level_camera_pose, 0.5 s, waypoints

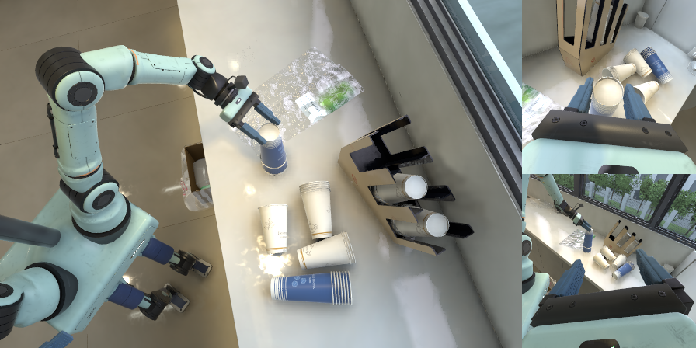R -387 612 -90, 71 16 69, 68 -43 -60, 94. L -64 788 422, 71 50 -49, -56 0 -83, 54. Camera 1009, -10 93 36, 99 10 0
R403653228571516569568457440094 L484697355571550451444500417054

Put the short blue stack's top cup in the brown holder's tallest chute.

L484691355571550451444500417049
